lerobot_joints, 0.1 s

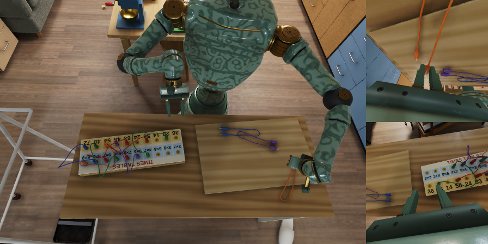R joints 64 32 -50 128 96 -126 -90, 462 -95 1083, 50 25 -83, 46 -89 1, 45. L joints 89 55 -99 65 -131 130 -39, 442 465 949, -47 2 -88, -4 -100 0, 13. Torso joints 355. Base. Camera 877 44 1849, -45 -11 -89, -32 95 4
{"right_j1.pos": 64.2, "right_j2.pos": 32.1, "right_j3.pos": -49.7, "right_j4.pos": 128.4, "right_j5.pos": 96.3, "right_j6.pos": -126.3, "right_j7.pos": -90.0, "right_grip.pos": 41, "left_j1.pos": 89.1, "left_j2.pos": 54.8, "left_j3.pos": -98.7, "left_j4.pos": 64.7, "left_j5.pos": -130.6, "left_j6.pos": 129.6, "left_j7.pos": -39.2, "left_grip.pos": 11, "t1.pos": 354.8, "forward.pos": 0.0, "left.pos": 0.0, "turn_left.pos": 0.0}

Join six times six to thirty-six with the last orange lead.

{"right_j1.pos": 64.2, "right_j2.pos": 32.1, "right_j3.pos": -49.8, "right_j4.pos": 128.5, "right_j5.pos": 96.4, "right_j6.pos": -126.4, "right_j7.pos": -89.9, "right_grip.pos": 41, "left_j1.pos": 97.8, "left_j2.pos": 60.6, "left_j3.pos": -99.2, "left_j4.pos": 74.8, "left_j5.pos": -132.7, "left_j6.pos": 133.5, "left_j7.pos": -39.4, "left_grip.pos": 0, "t1.pos": 354.9, "forward.pos": -0.1, "left.pos": 0.2, "turn_left.pos": 0.0}
